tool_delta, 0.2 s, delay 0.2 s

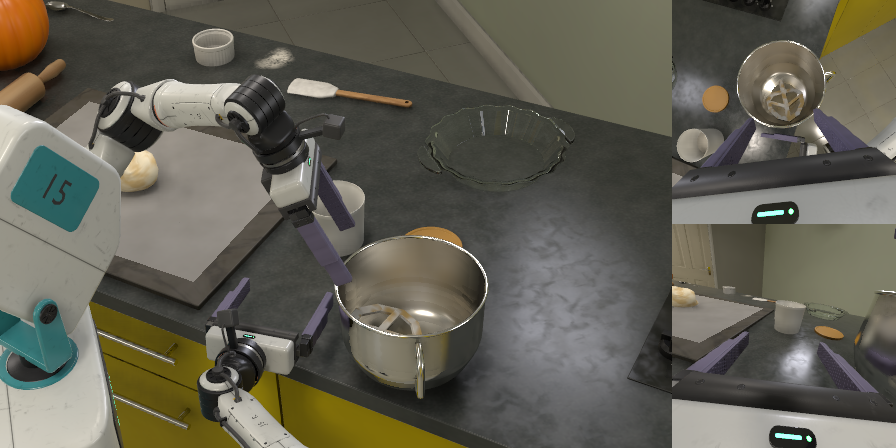R -139 1176 1306, 30 15 94, 95 0 -30, 128. L -42 1001 1206, 39 92 -2, -5 0 -100, 108. Camera 1235, -3 62 78, 100 5 0

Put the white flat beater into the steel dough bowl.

R500500500 L500500500500500500520
